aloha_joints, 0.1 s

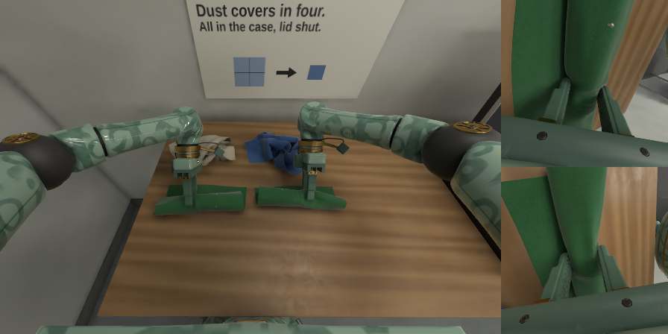R joints 86 23 -102 65 158 -125 -4, 447 -168 36, -66 1 -75, -75 0 66, 34. L joints 82 26 -96 70 155 -128 1, 431 172 32, -66 0 -75, -75 -1 66, 35. Torso joints 288. Base. Head 0 52. Camera 162 0 517, 62 0 -78, 0 -100 0
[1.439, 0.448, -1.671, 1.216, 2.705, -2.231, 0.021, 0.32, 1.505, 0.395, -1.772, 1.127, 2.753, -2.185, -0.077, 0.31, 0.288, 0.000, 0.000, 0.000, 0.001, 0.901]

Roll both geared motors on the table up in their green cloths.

[1.441, 0.446, -1.672, 1.212, 2.708, -2.234, 0.021, 0.27, 1.501, 0.397, -1.770, 1.134, 2.740, -2.177, -0.081, 0.25, 0.288, 0.000, 0.000, 0.000, 0.001, 0.900]
